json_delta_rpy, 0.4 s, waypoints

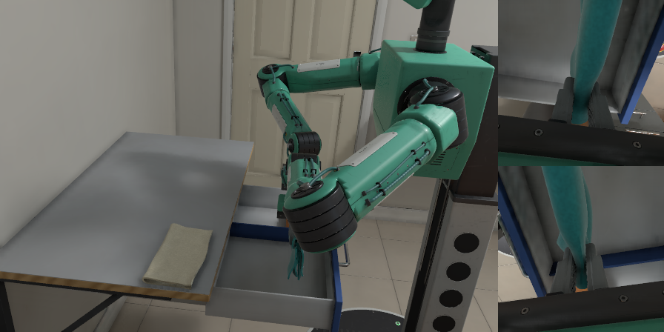R 342 30 859, 0 1 -100, 100 1 0, 12. L 343 192 862, -1 -1 -100, -100 0 1, 16. Base. Camera 369 1217 1523, 10 -91 -41, -99 -13 4

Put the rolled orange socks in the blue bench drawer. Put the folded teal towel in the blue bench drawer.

{"right": {"position": {"x": 0.5, "y": -0.9, "z": -25.0}, "rotation": {"roll": -0.6, "pitch": 1.5, "yaw": 0.4}, "grip": 0.06}, "left": {"position": {"x": -0.1, "y": 1.6, "z": -25.2}, "rotation": {"roll": 0.4, "pitch": 1.6, "yaw": 0.8}, "grip": 0.08}, "base": {"forward": -0.8, "left": 0.3, "turn_left": 0.0}}
